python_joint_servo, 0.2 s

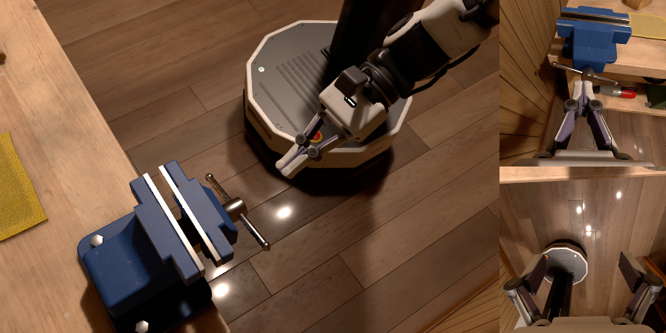R joints 120 0 68 0 -52 0, 679 -247 999, 0 0 -100, 0 -100 0, 96. L joints 131 49 114 -18 41 -30, 618 476 991, 87 7 -50, 9 -100 1, 0. Torso joints 717. Camera 860 687 1553, -31 -37 -88, -84 54 7
right.servo_j([2.092, 0.000, 1.190, -0.001, -0.900, 0.001])
right.gripper.move(0.096)
left.servo_j([2.289, 0.852, 1.981, -0.312, 0.716, -0.516])
left.gripper.move(0.000)
torso.move(0.717)

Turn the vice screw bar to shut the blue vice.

right.servo_j([2.090, 0.001, 1.186, -0.001, -0.902, 0.001])
left.servo_j([2.241, 0.822, 1.947, -0.384, 0.781, -0.432])
